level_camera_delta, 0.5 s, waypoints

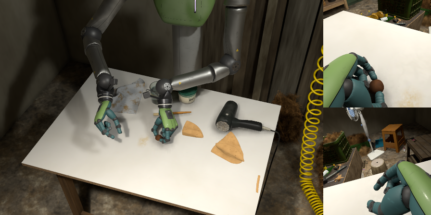R -243 1174 1009, 55 62 -56, -69 -4 -73, 12, tips 15 28 125, 15 65 125, 6 44 74, -10 40 66, -21 39 60. L -78 1269 1049, -43 86 -29, -57 -1 82, 13, tips 17 -26 107, 18 -65 108, 6 -44 67, -10 -40 60, -21 -39 54. Camera 1287, -4 72 70, 100 5 0

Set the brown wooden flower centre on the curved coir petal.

R500500500500500500501t500500500i500500500m500500500r500500499l500500500 L513487497500500500498t499500499i500504499m500499499r500499500l500499499
